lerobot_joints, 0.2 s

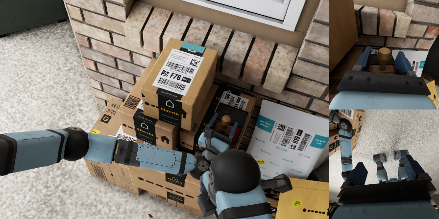R joints 98 14 -85 90 -82 97 -102, 563 19 1001, 0 0 -100, 0 -100 0, 94. L joints 37 22 -49 64 117 70 101, 778 360 694, 76 62 17, 64 -76 -7, 60. Torso joints 145. Camera 395 -155 1674, 18 54 -82, 94 -35 -2
{"right_j1.pos": 98.2, "right_j2.pos": 13.5, "right_j3.pos": -84.7, "right_j4.pos": 90.3, "right_j5.pos": -81.9, "right_j6.pos": 97.1, "right_j7.pos": -102.4, "right_grip.pos": 100, "left_j1.pos": 36.7, "left_j2.pos": 21.8, "left_j3.pos": -49.3, "left_j4.pos": 63.9, "left_j5.pos": 116.5, "left_j6.pos": 70.4, "left_j7.pos": 101.0, "left_grip.pos": 64, "t1.pos": 144.8}

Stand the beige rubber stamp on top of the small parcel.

{"right_j1.pos": 98.2, "right_j2.pos": 13.5, "right_j3.pos": -84.7, "right_j4.pos": 90.3, "right_j5.pos": -81.9, "right_j6.pos": 97.1, "right_j7.pos": -102.4, "right_grip.pos": 100, "left_j1.pos": 36.6, "left_j2.pos": 21.9, "left_j3.pos": -49.1, "left_j4.pos": 64.2, "left_j5.pos": 117.0, "left_j6.pos": 70.2, "left_j7.pos": 100.5, "left_grip.pos": 64, "t1.pos": 144.8}
